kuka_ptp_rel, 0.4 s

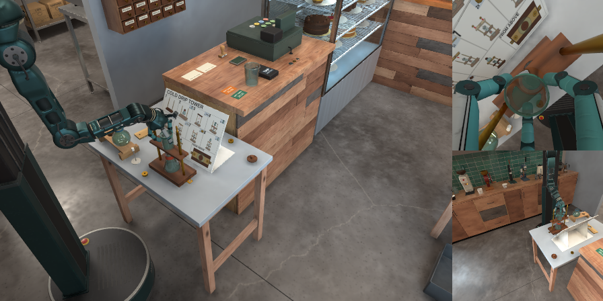R joints -10 0 99 30 -53 132, 481 120 213, 26 7 -96, -66 -71 -23, 54, tips 0 -34 152, 31 18 152, -31 18 152. Torso joints 840. Base. Camera 423 -1113 1181, 20 72 -66, 96 -29 -3

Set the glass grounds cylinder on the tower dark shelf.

PTP_REL {A1 -0.02, A2 -0.16, A3 2.44, A4 -0.84, A5 -1.95, A6 1.40}
GRIP(60.4)
SET_thumb({thumb_x 0.0, thumb_y -15.0, thumb_z 3.4})
SET_index({index_x 17.6, index_y 10.4, index_z 5.2})
SET_middle({middle_x -18.0, middle_y 7.6, middle_z 4.9})
